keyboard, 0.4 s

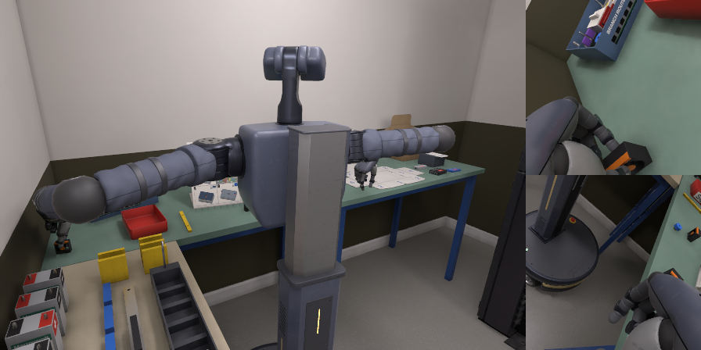R 466 457 1266, 10 99 7, -86 13 -49, 18, tips 15 24 124, 15 70 125, 7 44 73, -10 40 66, -21 39 60. L -640 506 858, -24 97 -2, 30 5 -95, 6, tips 15 -32 125, 15 -64 125, 6 -44 74, -10 -40 66, -22 -39 59. Base. Camera 547, 0 31 95, 100 -1 0

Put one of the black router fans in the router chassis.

L> r13 w1 x6 thumb 0 -4 -2 index 1 4 -1 middle 0 0 -3 ring 0 1 -5 little 1 0 -3
